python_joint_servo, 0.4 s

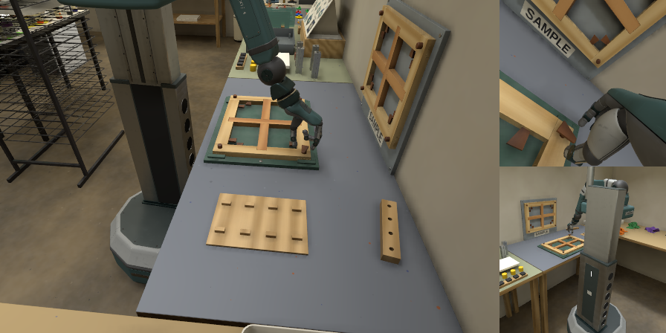R joints -78 84 72 -13 -8, 186 624 867, 9 -1 -100, 10 99 0, 23, tips 15 19 125, 15 71 126, 6 43 74. Torso joints 900. Base. Camera 952 599 1366, -78 -14 -62, -19 98 1
arm.servo_j([-1.356, 1.462, 1.250, -0.221, -0.142])
arm.gripper.move(0.023)
arm.move_thumb(0.015, 0.019, 0.125)
arm.move_index(0.015, 0.071, 0.126)
arm.move_middle(0.006, 0.043, 0.074)
torso.move(0.900)
base.move(0.000, 0.000, 0.000)

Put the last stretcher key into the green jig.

arm.gripper.move(0.000)
arm.move_thumb(0.015, 0.031, 0.123)
arm.move_index(0.015, 0.061, 0.124)
arm.move_middle(0.006, 0.043, 0.073)
